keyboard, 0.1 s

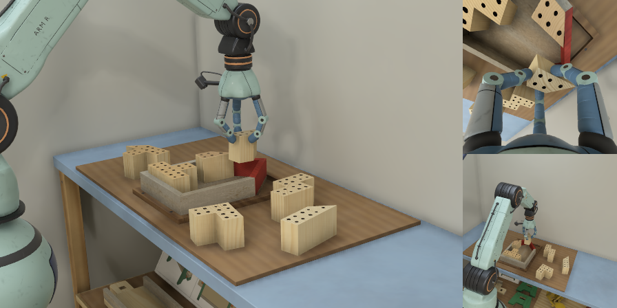R 3 441 1502, 0 100 -1, 80 1 60, 36, tips 0 -22 144, 26 13 146, -22 12 145. Base. Camera 576, -1 31 95, 100 4 0

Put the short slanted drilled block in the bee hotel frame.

> f3 x15 thumb 0 -1 1
